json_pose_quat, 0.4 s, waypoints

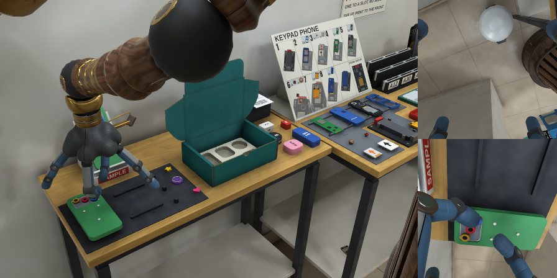R 640 -75 918, -2 1 -100, -48 88 2, 32, tips 0 -27 162, 133 0 168, 0 25 162, -133 0 168. L 729 242 1122, 0 0 -100, 0 -100 0, 195, tips 0 110 179, 110 0 179, 0 -110 179, -110 0 179. Camera 3 489 1552, 43 -73 -52, -86 -50 0
{"right": {"position": [0.640, -0.075, 0.918], "rotation": [0.009, 0.248, -0.969, -0.007], "gripper": 0.032, "thumb": [0.000, -0.027, 0.162], "index": [0.133, 0.000, 0.168], "middle": [0.000, 0.025, 0.162], "ring": [-0.133, 0.000, 0.168]}, "left": {"position": [0.729, 0.242, 1.122], "rotation": [0.000, 1.000, 0.000, -0.001], "gripper": 0.195, "thumb": [0.000, 0.110, 0.179], "index": [0.110, 0.000, 0.179], "middle": [0.000, -0.110, 0.179], "ring": [-0.110, 0.000, 0.179]}}

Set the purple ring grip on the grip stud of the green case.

{"right": {"position": [0.540, -0.145, 0.929], "rotation": [0.036, 0.111, -0.993, -0.011], "gripper": 0.045, "thumb": [0.000, -0.032, 0.162], "index": [0.145, 0.000, 0.158], "middle": [0.000, 0.032, 0.162], "ring": [-0.145, 0.000, 0.158]}, "left": {"position": [0.730, 0.242, 1.122]}}
